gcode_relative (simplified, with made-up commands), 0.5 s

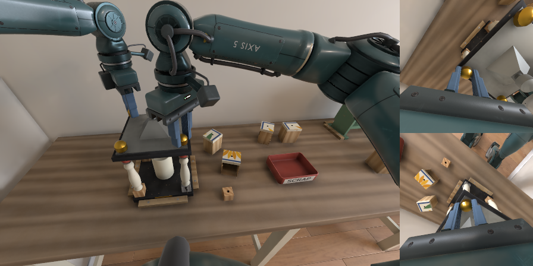R 394 -3 222, 0 0 -100, -72 69 0, 25. L 530 133 221, 0 0 -100, -87 -50 0, 25. Base. Head -7 39. Camera 114 -10 458, 77 -9 -63, -12 -99 0

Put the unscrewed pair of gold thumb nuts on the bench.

T1 G91 G1 X-5.4 Y-36.2 Z39.0 A0.0 B0.0 C-0.7 S19.0
T2 G91 G1 X-3.5 Y10.5 Z35.2 A0.0 B0.1 C-22.3 S19.0
